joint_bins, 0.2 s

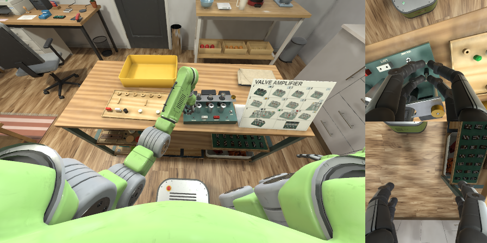R joints 71 -13 73 55 112 157 39, 217 -594 869, 0 0 -100, 100 3 0, 126, tips 18 -74 147, 18 74 147, -18 74 147, -18 -74 147. L joints -23 12 55 46 123 145 39, 546 -9 873, 2 -3 -100, 30 95 -2, 3, tips 18 9 147, 18 -10 146, -18 -10 147, -18 10 147. Torso joints 646. Base. Camera 100 1 1477, 52 2 -86, 4 -100 0

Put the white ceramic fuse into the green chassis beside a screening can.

128 128 128 128 128 128 128 255 128 128 128 128 128 128 128 128 128 128 128 128 128 128 128 128 128 128 128 7 128 128 128 128 128 128 128 128 128 128 128 128 128 128 128 128
